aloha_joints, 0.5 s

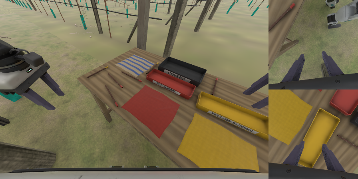R joints 102 87 -86 100 -86 106 -61, 369 -501 158, 0 0 -100, 97 -26 0, 60. L joints -24 118 30 121 113 -80 -48, 362 329 158, 0 1 -100, -100 0 0, 60. Torso joints 352. Base. Head 0 49. Camera 148 0 468, 66 0 -75, 0 -100 0
[-0.412, 2.053, 0.524, 2.111, 1.978, -1.405, -0.844, 0.47, 1.776, 1.524, -1.496, 1.751, -1.507, 1.844, -1.072, 0.47, 0.352, 0.000, 0.000, 0.000, 0.000, 0.851]

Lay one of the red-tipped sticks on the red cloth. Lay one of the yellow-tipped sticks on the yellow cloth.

[-0.409, 2.050, 0.522, 2.113, 1.976, -1.405, -0.844, 0.47, 1.777, 1.525, -1.496, 1.751, -1.507, 1.846, -1.072, 0.47, 0.352, 0.024, -0.003, -0.304, 0.002, 0.851]
